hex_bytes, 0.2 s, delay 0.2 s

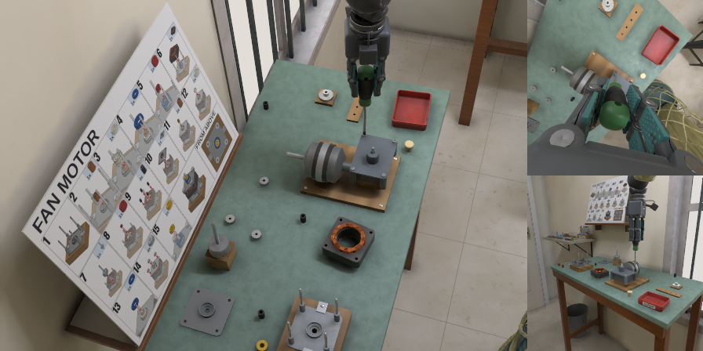R 104 1034 974, 0 100 -1, 100 0 -2, 31. Camera 1278, -8 80 59, 100 9 0

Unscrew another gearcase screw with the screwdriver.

7FC7EC7FF7F47F0315D2E
